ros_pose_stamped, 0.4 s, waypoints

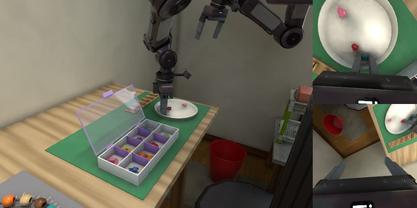R 377 -74 1066, 26 -4 -97, 25 97 2, 110. L 395 211 801, 0 0 -100, -70 71 0, 20. Camera -19 819 1169, 54 -73 -42, -79 -61 3
right_pose: {position: {x: 0.3771, y: -0.0736, z: 1.0657}, orientation: {x: 0.129, y: 0.983, z: -0.005, w: 0.132}}
right_gripper: {position: 0.1100}
left_pose: {position: {x: 0.3949, y: 0.2108, z: 0.8007}, orientation: {x: 0.379, y: -0.925, z: 0.001, w: 0.002}}
left_gripper: {position: 0.0196}

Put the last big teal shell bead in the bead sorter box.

right_pose: {position: {x: 0.3769, y: -0.0733, z: 1.0654}, orientation: {x: 0.129, y: 0.983, z: -0.005, w: 0.132}}
left_pose: {position: {x: 0.3923, y: 0.2159, z: 0.8169}, orientation: {x: 0.377, y: -0.926, z: 0.001, w: 0.001}}
left_gripper: {position: 0.0003}
